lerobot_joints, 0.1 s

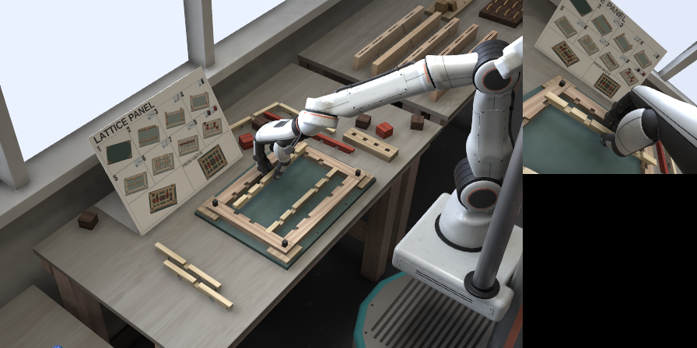R joints -33 0 118 -47 39 49, 554 249 58, 2 0 -100, 100 0 2, 9, tips 22 51 176, 33 81 179, 8 81 178, -14 61 80, -31 60 72. Torso joints 324. Base. Camera -312 1368 1318, 47 -58 -67, -78 -63 0
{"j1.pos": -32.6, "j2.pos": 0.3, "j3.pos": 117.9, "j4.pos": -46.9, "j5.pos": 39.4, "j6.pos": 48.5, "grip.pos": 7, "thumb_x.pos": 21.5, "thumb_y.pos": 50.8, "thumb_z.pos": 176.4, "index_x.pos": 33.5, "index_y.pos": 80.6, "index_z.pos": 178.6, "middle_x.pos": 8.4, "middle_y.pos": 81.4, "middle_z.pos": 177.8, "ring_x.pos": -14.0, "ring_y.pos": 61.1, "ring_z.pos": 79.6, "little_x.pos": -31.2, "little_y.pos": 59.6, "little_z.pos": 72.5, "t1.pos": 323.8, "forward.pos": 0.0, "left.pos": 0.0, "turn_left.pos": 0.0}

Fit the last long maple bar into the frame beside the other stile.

{"j1.pos": -32.3, "j2.pos": 0.5, "j3.pos": 117.2, "j4.pos": -44.5, "j5.pos": 40.4, "j6.pos": 45.7, "grip.pos": 0, "thumb_x.pos": 23.6, "thumb_y.pos": 65.7, "thumb_z.pos": 171.9, "index_x.pos": 31.8, "index_y.pos": 72.2, "index_z.pos": 175.5, "middle_x.pos": 8.4, "middle_y.pos": 75.1, "middle_z.pos": 174.9, "ring_x.pos": -14.2, "ring_y.pos": 61.5, "ring_z.pos": 79.3, "little_x.pos": -30.7, "little_y.pos": 59.5, "little_z.pos": 72.5, "t1.pos": 323.9, "forward.pos": 0.0, "left.pos": 0.1, "turn_left.pos": 0.0}
